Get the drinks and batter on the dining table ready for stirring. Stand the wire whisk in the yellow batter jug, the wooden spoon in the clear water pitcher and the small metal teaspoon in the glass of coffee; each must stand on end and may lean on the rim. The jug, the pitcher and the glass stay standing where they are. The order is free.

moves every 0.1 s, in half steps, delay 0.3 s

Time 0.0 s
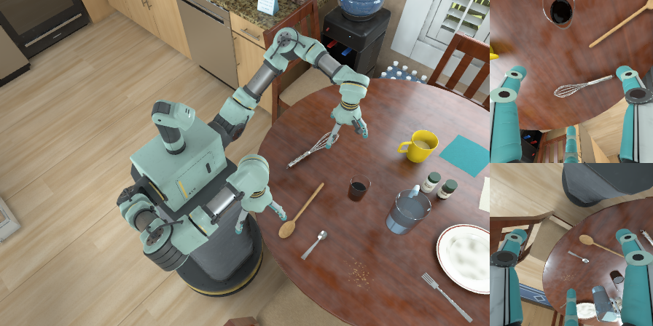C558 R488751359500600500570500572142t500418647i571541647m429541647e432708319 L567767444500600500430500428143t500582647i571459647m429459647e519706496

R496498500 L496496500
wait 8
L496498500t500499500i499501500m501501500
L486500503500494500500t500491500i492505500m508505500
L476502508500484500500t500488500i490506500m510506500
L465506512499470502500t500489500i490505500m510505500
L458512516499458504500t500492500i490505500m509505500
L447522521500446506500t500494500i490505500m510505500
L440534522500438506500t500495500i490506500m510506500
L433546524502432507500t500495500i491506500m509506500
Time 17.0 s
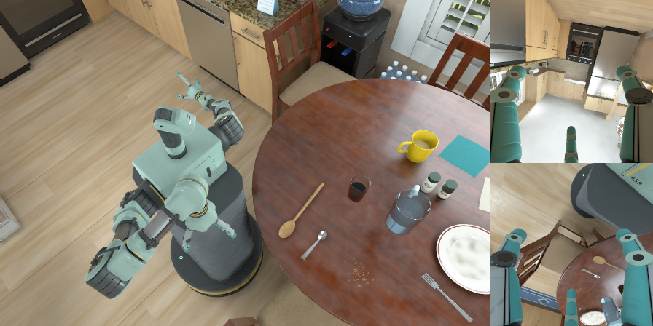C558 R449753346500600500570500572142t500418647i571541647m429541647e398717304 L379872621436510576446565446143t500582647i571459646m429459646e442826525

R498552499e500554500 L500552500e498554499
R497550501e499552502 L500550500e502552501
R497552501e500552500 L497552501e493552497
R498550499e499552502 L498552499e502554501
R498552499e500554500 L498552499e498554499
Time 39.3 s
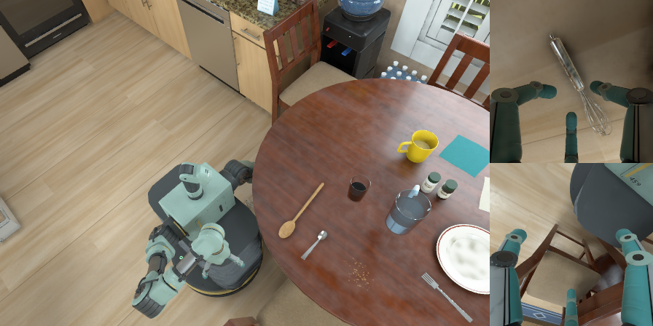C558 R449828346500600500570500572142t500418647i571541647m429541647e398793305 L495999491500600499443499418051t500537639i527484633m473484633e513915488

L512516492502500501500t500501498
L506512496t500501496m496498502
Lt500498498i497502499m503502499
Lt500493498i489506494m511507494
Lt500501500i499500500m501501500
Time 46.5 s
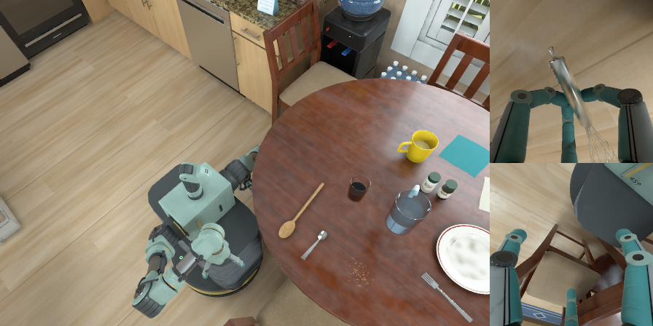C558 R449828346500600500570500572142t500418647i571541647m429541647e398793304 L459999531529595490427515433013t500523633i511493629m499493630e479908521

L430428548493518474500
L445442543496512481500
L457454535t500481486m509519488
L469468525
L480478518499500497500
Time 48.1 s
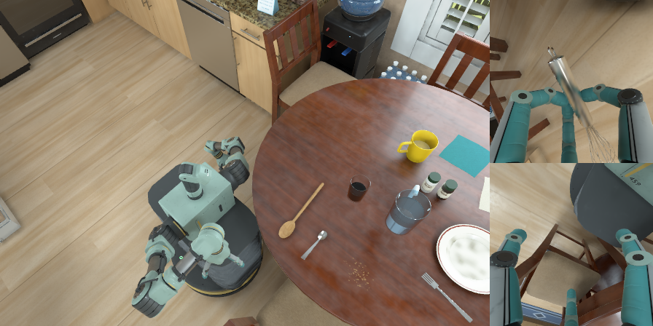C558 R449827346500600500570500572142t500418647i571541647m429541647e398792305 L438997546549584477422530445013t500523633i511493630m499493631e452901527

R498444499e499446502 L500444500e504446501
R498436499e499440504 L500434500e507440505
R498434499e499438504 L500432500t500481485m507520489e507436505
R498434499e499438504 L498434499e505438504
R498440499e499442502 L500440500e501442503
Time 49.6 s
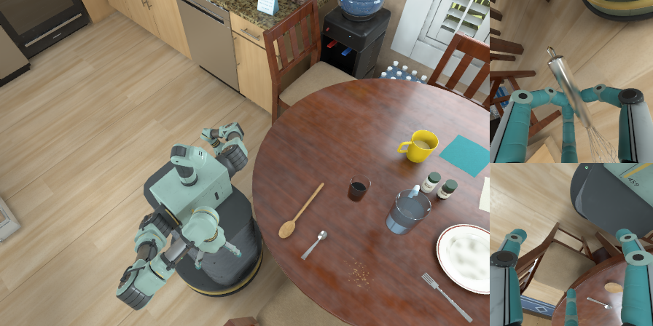C558 R449794346500600500570500572142t500418647i571541647m429541647e398759305 L438963546549584477422530445013t500523632i511494630m498493631e453868528

R498444499e500446500 L498446499e498446499
R498444499e500446500 L498444499m505521490e500446500
R498446499e500446500 L500444500e500446500
R498446499e501446498 L500444500e500446500
R497444501e500446500 L500442500e500446500
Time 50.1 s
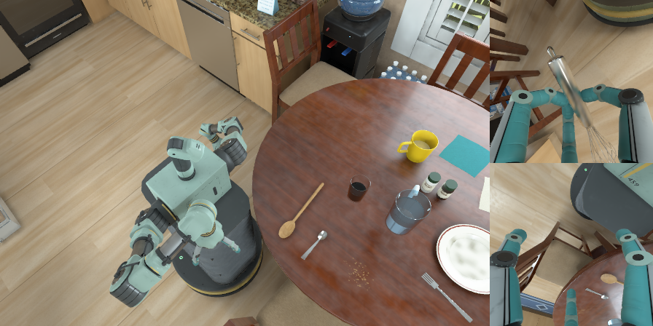C558 R449783346500600500570500572142t500418647i571541647m429541647e398747305 L438952546549584477422530445013t500523632i511494630m498493631e453856528

R497444501e501446498 L498444499e500446500
R497442501e500446500 L498444499e500446500
R498446499e500448500 L498446499e498448499
R498446499e500448500 L498444499e500448500
R498446499e500448500 L500444500e500446500
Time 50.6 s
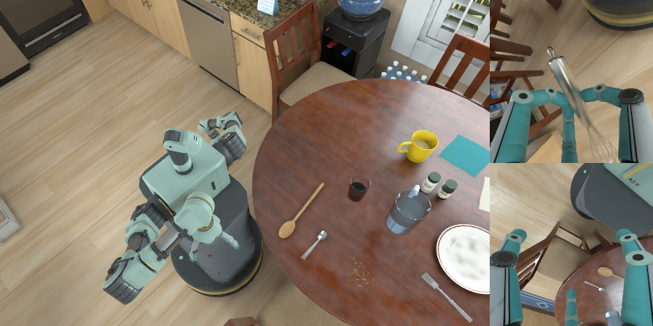C558 R449772346500600500570500572142t500418647i571541647m429541647e398736305 L438941546549584477422530445012t500523632i511494630m498494631e453845528

R498446499e500446500 L500444500e500446500
R498444499e500446500 L500444500e500446500
R498446499e500448500 L497446501e498448499
R498446499e500448500 L498446499e500448500
R498446499e500448500 L498446499e500448500
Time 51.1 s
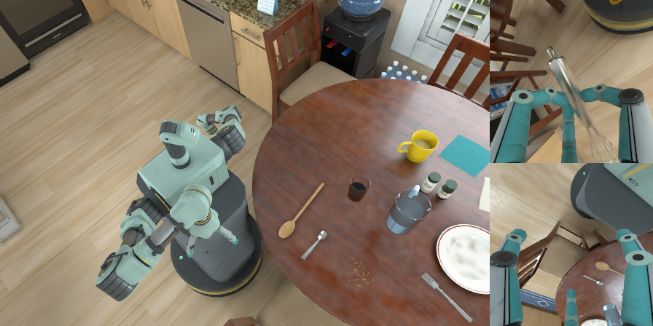C558 R449761346500600500570500572142t500418647i571541647m429541647e398725305 L438930546549584477422530445012t500523632i511494630m498494631e453834528

R496446499e500448500 L500446500e500446500
R496444500e500446500 L500444500e500446500
R496446500e501448498 L500446500e498448499
R498452499e501450496 L498450499e493450495
R498460499e502456494 L498460499t501480485m505521491e490458492
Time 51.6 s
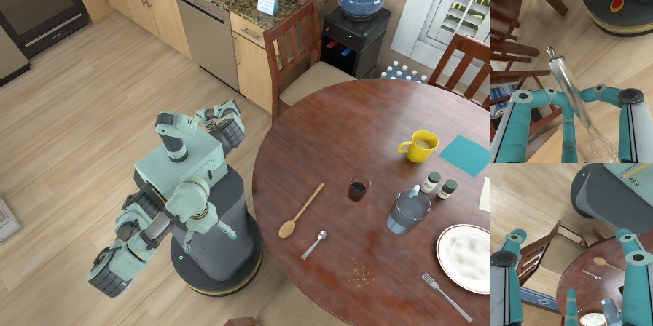C558 R449750346500600500570500572142t500418647i571541647m429541647e398715305 L438919546549584477422530445012t500523632i510494630m498494631e453824528

R498470499e501466496 L498468499e491468495
R498480499e501480498 L498480499e495480496
R498488499
hold
L499494502
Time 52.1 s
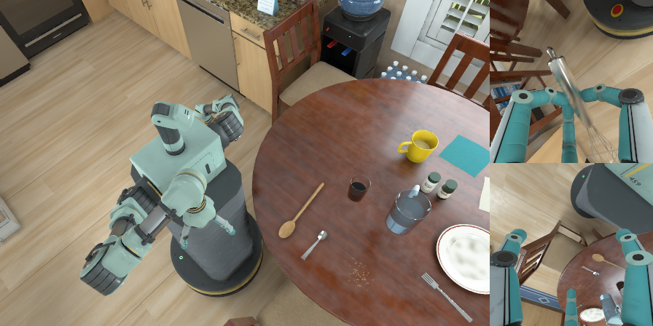C558 R449742346500600500570500572142t500418647i571541647m429541647e398706304 L438911546549584476422530445012t500523632i510494630m498494631e451816527

hold
hold
hold
L509488499497504501500
L522476498493508506500
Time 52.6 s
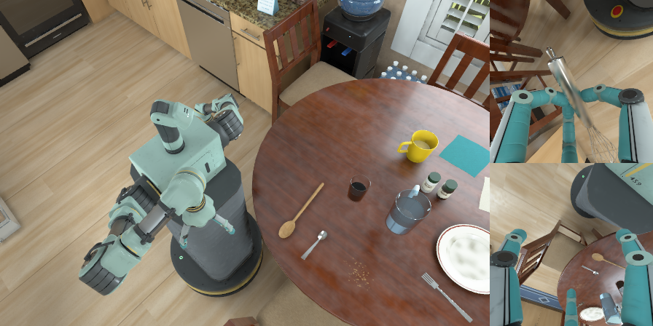C558 R449741346500600500570500572142t500418647i571541647m429541647e398706304 L438910546549584477422530445012t500523632i510494630m498494631e451815527

L543456495488514510500
L559436491483520517500
L576404486477530526500
L586376482475538533500
L589352480475542538500
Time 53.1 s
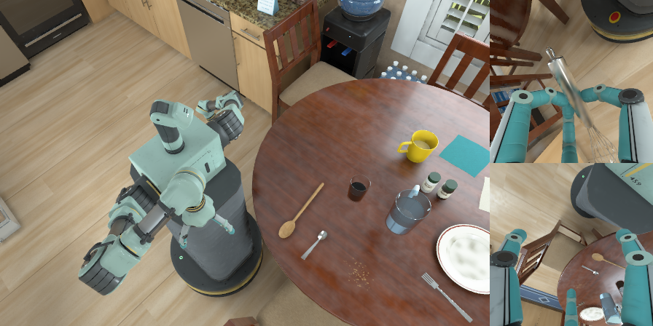C558 R449741346500600500570500572142t500418647i571541647m429541647e398706304 L444905545543585469417523448012t500523632i510494630m498494631e462811530

L585340479478544541500
L577332478482544540500
L572328480488542538500
L569326481493540536500
L570326484496540533500
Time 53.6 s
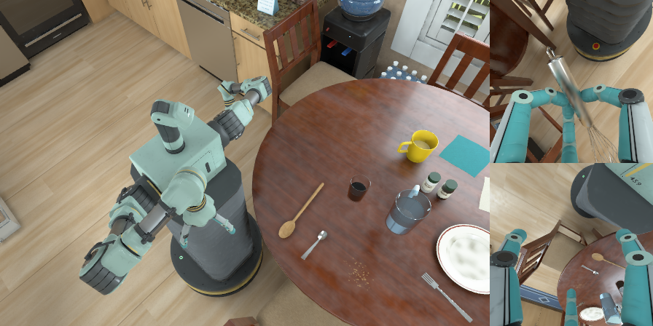C558 R450741346500600500570500572142t500418647i571541647m429541647e398706304 L460878541509585448404493472012t500523632i510494630m498493631e498790531

L574328485498538527500
L578332487501536524500
L585338485504534519500
L594344484506532513500
L603352482509530504500
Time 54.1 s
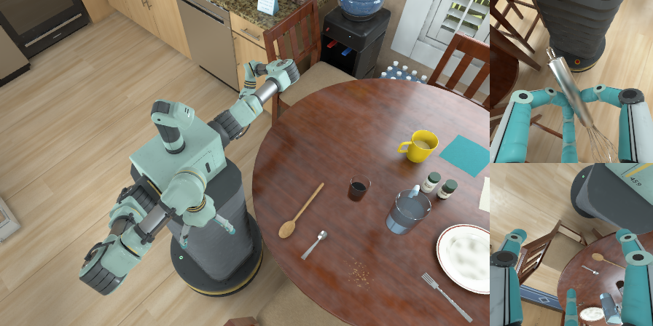C558 R449741346500600500570500572142t500418647i571541647m429541647e398706304 L475843537477582448404472499012t500523632i510494630m498493631e523758520

L615362480511526498500
L625374475513522488500
L635386470512518481500
L643400469511514472500
L650410467510512463500
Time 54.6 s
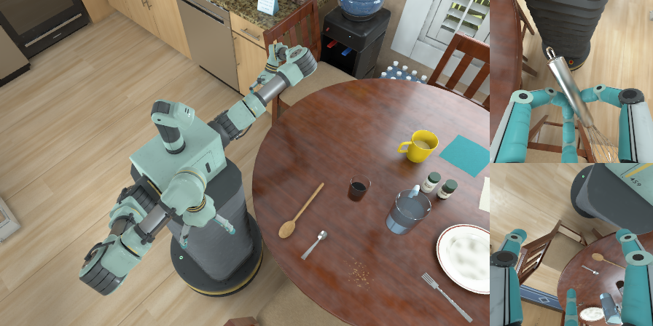C558 R449741346500600500570500572142t500418647i571541647m429541647e398706304 L497814534465585461406468516012t500523632i510494630m498493631e533730499

L652420466510508457500
L655426465507506453500
L654434456503500452500
L654444445494496453500
L651454429487490455500
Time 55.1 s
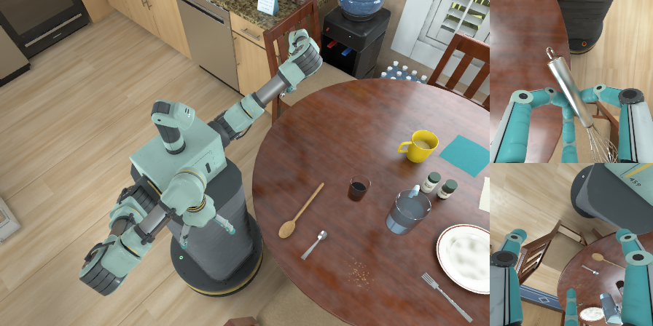C558 R449741346500600500570500572142t500418647i571541647m429541647e398706304 L528797528484594470403490522012t500523632i510494630m498493631e531712482

L648460420480486456500e479470488
L643462411473482458500e483478494
L641462406468480460500e485484499
L638462403464476460500e488488504
L637460400460474463500
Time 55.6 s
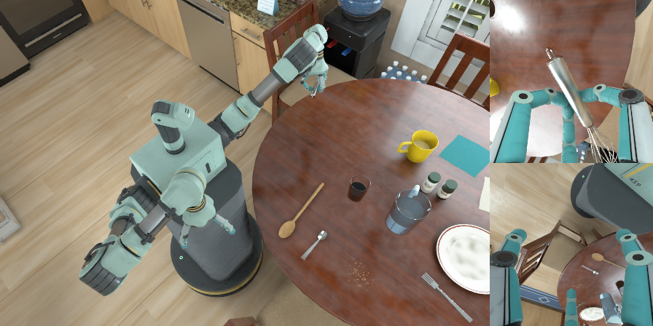C558 R449741346500600500570500572142t500418647i571541647m429541647e398706304 L560788514515592463404522515012t500523632i510493630m498493631e526703478

L637456400458472465500
L635452399455472468500
L631448402452470469500
L631442404449468472500e511516511
L627440409446468473500e516522508
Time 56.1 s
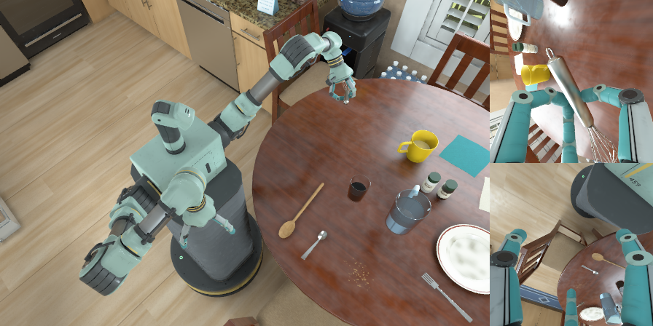C558 R449741346500600500570500572142t500418647i571541647m429541647e398706304 L590780494544572446412546490012t500523632i510493630m498493631e524702480

L625436413445468477500e521526506
L621436420443468480500e524530505
L617434425443468482500e527534502
L611434427441468486500e531538497
L610432431440468490500e534540489
